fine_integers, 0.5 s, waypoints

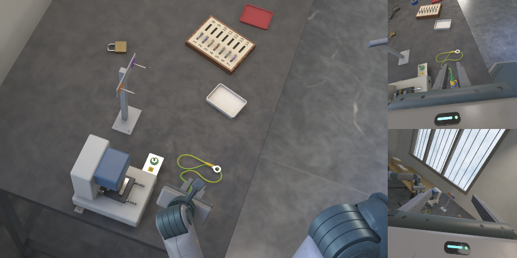R 574 -48 501, 9 99 -7, 95 -6 32, 128. L 419 390 98, 54 -42 -73, -66 -75 -6, 26. Camera -175 700 1671, 43 -20 -88, -30 -95 7
57447,-4777,50115,-11619,-14751,-14583,12800,41882,39022,9764,25477,-10072,10489,2644

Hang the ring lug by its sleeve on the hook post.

57441,-4763,50112,-11599,-14754,-14595,12800,47782,35649,9024,20518,-17102,7313,2644
